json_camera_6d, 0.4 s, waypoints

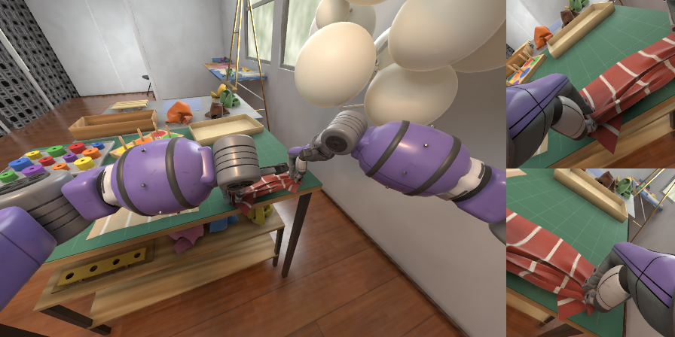R 129 29 533, -3 81 59, -34 -56 75, 0, tips 12 41 122, 22 49 125, 5 53 125, -13 47 122. L -42 83 463, 2 79 61, 35 57 -75, 0, tips 14 -45 122, 21 -54 127, 4 -55 124, -12 -48 122. Base. Head 0 37. Camera 362, 0 -80 -60
{"right": {"position": [0.129, 0.029, 0.533], "rotation": [-0.940, 0.179, -0.292, -0.341, -0.563, 0.752], "gripper": 0.000, "thumb": [0.012, 0.041, 0.122], "index": [0.022, 0.049, 0.125], "middle": [0.005, 0.053, 0.125], "ring": [-0.013, 0.047, 0.122]}, "left": {"position": [-0.042, 0.083, 0.463], "rotation": [0.937, -0.230, 0.262, 0.348, 0.565, -0.748], "gripper": 0.000, "thumb": [0.014, -0.045, 0.122], "index": [0.021, -0.054, 0.127], "middle": [0.004, -0.055, 0.124], "ring": [-0.012, -0.048, 0.122]}, "base": [0.000, 0.000, 0.000], "head": [0.000, 0.649]}

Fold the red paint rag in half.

{"right": {"position": [0.132, 0.033, 0.527], "rotation": [-0.940, 0.178, -0.292, -0.341, -0.562, 0.754], "gripper": 0.000, "thumb": [0.019, 0.071, 0.106], "index": [0.018, 0.026, 0.113], "middle": [0.005, 0.042, 0.119], "ring": [-0.013, 0.047, 0.121]}, "left": {"position": [-0.042, 0.084, 0.461], "rotation": [0.937, -0.229, 0.262, 0.347, 0.565, -0.749], "gripper": 0.000, "thumb": [0.020, -0.073, 0.107], "index": [0.019, -0.028, 0.115], "middle": [0.005, -0.047, 0.120], "ring": [-0.012, -0.048, 0.122]}, "base": [0.000, 0.000, 0.000], "head": [0.002, 0.649]}
